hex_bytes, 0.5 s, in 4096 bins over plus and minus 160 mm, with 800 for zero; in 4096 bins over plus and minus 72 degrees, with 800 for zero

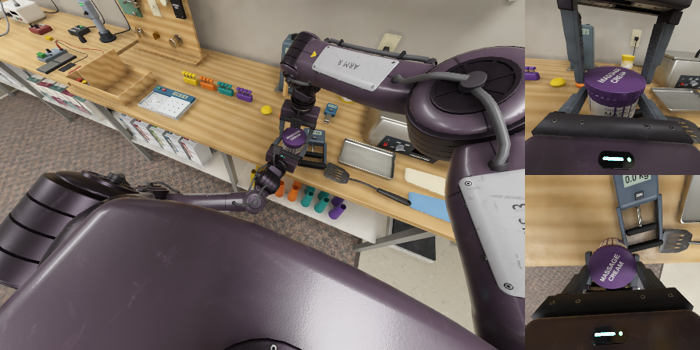R 114 475 425, 0 100 -1, 93 0 -36, 85. L 116 519 431, 49 11 87, 87 0 -49, 91. Camera 633, 0 87 49, 100 0 0

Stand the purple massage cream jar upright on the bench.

8008008008008008004F97577FF80F7FD78B7FA2D4
